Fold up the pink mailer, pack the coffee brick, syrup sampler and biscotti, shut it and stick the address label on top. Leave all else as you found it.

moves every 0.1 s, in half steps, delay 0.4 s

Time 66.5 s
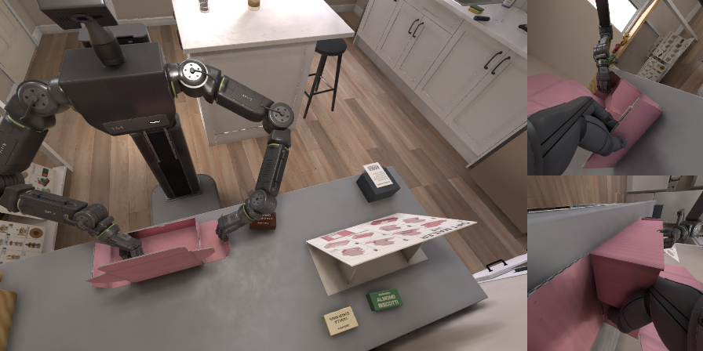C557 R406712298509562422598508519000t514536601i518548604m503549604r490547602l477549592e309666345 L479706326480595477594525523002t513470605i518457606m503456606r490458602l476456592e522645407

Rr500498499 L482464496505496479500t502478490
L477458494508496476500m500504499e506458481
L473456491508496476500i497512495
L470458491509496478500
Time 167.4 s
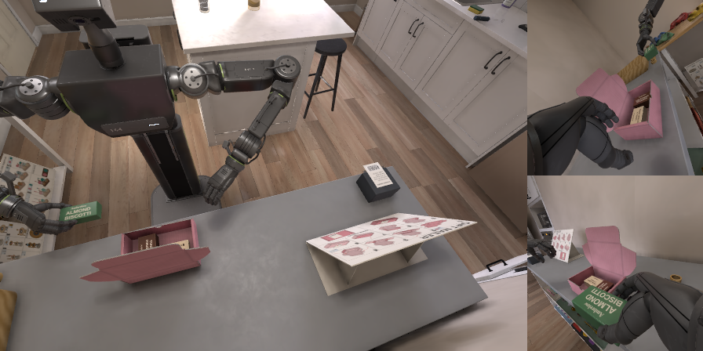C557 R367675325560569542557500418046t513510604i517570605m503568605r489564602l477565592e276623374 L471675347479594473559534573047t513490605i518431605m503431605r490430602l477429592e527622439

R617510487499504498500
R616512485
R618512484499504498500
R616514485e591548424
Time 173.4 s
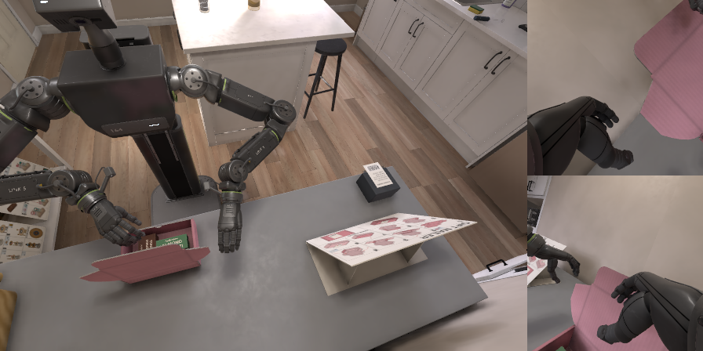C557 R426657310560579486547451427046t513510605i518569606m503569605r489570602l477571592e313643328 L484670306500587450500550587047t513490605i518431605m503431605r490430602l477429592e524647413

R501446484455508501500e513494491
R507454474459508499500
R516460462466510495500
R527472443473510491500
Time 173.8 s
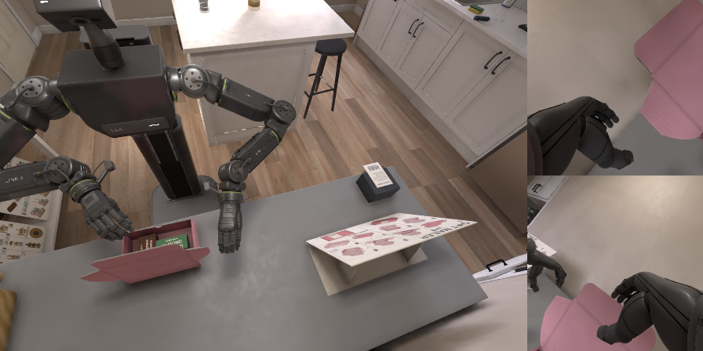C557 R424646308558572462545433441046t513510605i518569606m503569605r489569602l477571592e314640327 L484670306500587450500550587047t513490605i518431605m503431605r490430602l477429592e524647413

R538482431481512490500
R548494419485512488500e554520483
R550500418486512487500
R537502440
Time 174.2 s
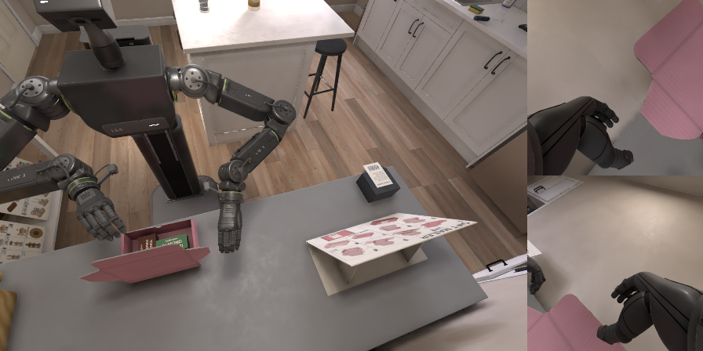C557 R426638302556561444542421455046t513510605i518569606m503569605r489569602l477571592e316640326 L484670306500587450500550587047t513490605i518431605m503431605r490430602l477429592e524647413

hold
hold
hold
hold
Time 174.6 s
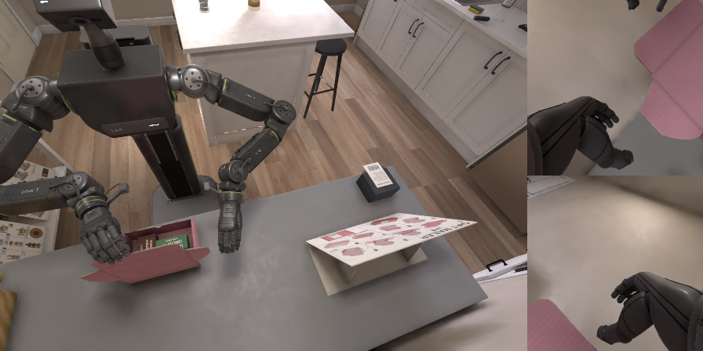C557 R434637288555552435534415460046t513510605i518569606m503569605r489569602l477571592e325643323 L484670306500587450500550587047t513490605i518431605m503431605r490430602l477429592e524647413

hold
hold
hold
L496498500
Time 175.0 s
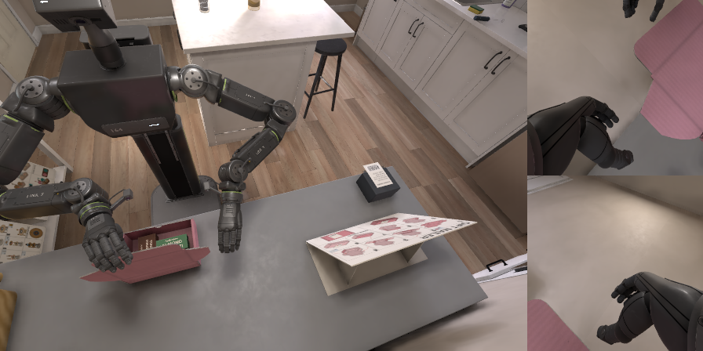C557 R435637286555550434532414461046t513510605i518569606m503569605r489569602l477571592e328644322 L484670306500587450500550587047t513490605i518431605m503431605r490430602l477429592e524647413

hold
L496498500
hold
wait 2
R499498503e506528508
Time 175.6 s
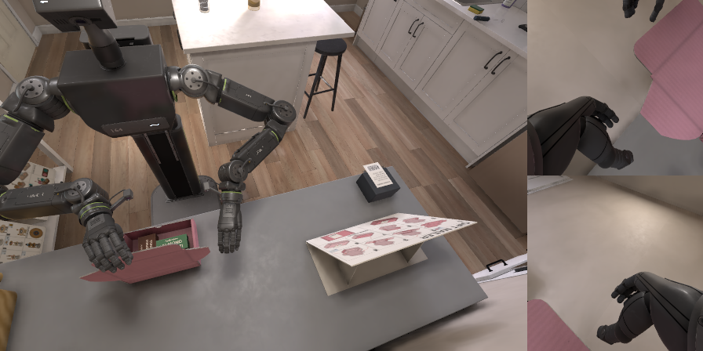C557 R435637286555550434532414461046t513510605i518569606m503569605r489569602l477571592e328644322 L484670306500587450500550587047t513490605i518431605m503431605r490430602l477429592e524647413

Re511556517
Re517576525
Re522580529
R498498501497500499500e522572529
Re516548521
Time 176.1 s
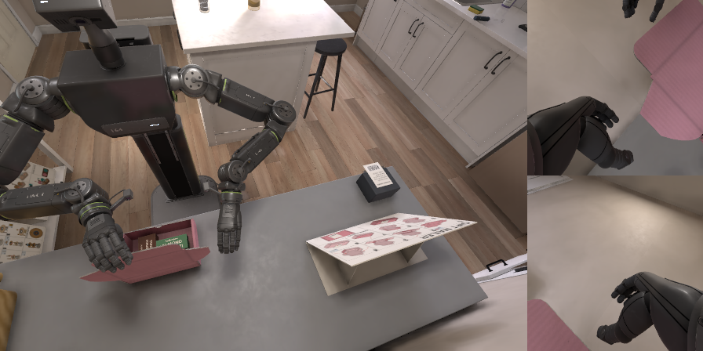C557 R436637286555550434532414461046t513510605i518569606m503569605r489569602l477571592e328645323 L484670306500587450500550587047t513490605i518431605m503431605r490430602l477429592e524647413

hold
hold
hold
hold
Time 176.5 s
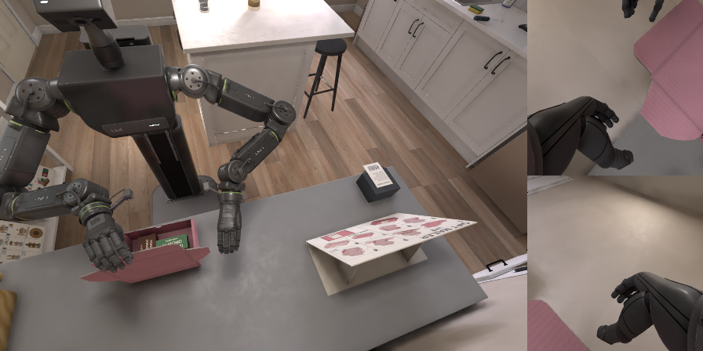C557 R436637286555551434532414461046t513510605i518569606m503569605r489569602l477571592e331658327 L484670306500587450500550587047t513490605i518431605m503431605r490430602l477429592e524647413

R496512505
R493522508
R491526518
R491522525
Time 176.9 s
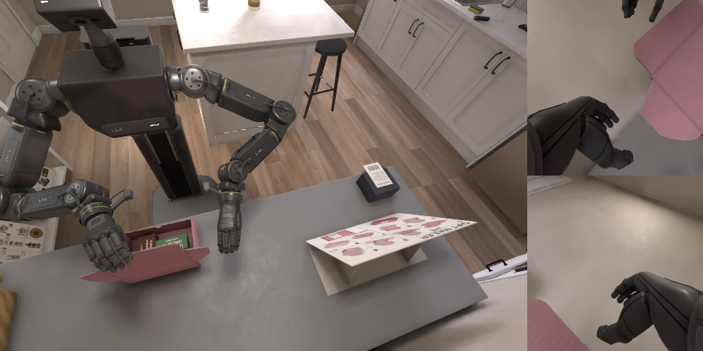C557 R436637286555550433532413462046t513510605i518569606m503569605r489569602l477571592e332661328 L484670306500587450500550587047t513490605i518431605m503431605r490430602l477429592e524647413

R489518535
R489518540
R486524543t500494500
R487532545t501490500 L498500501
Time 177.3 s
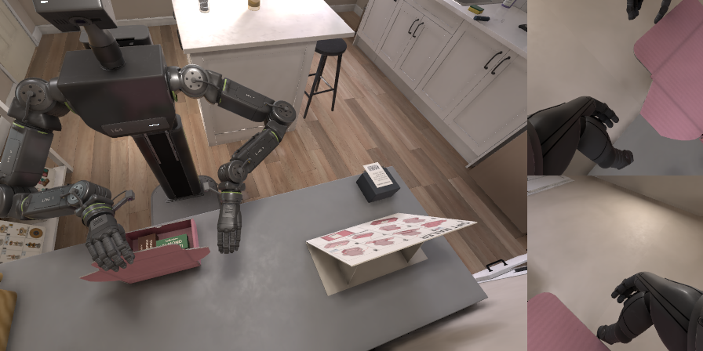C557 R435640287555550433532413462046t513510605i518569606m503569605r489569602l477571592e331663330 L484670306500587450500550587047t513490605i518431605m503431605r490430602l477429592e524647413

R486544548t502486500
R487558545t502481501e481532532
R495574530t502474502
R502586508t503466503
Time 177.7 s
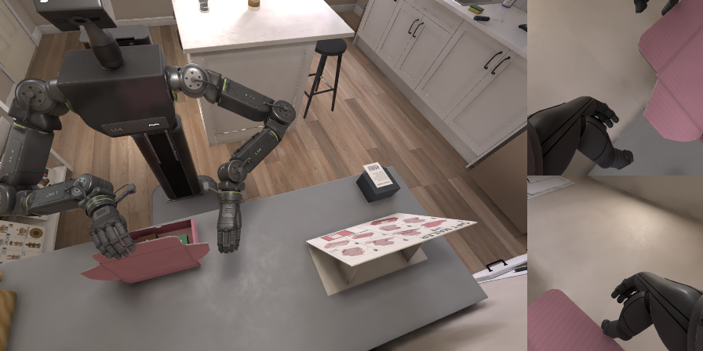C557 R433642294556550433532413462036t511521604i518569606m503569605r489569602l477571592e330666333 L484670306500587450500550587047t513490605i518431605m503431605r490430602l477429592e524647413

R509588486t503460502
R508570480500498500500t502472497
R503548489
hold
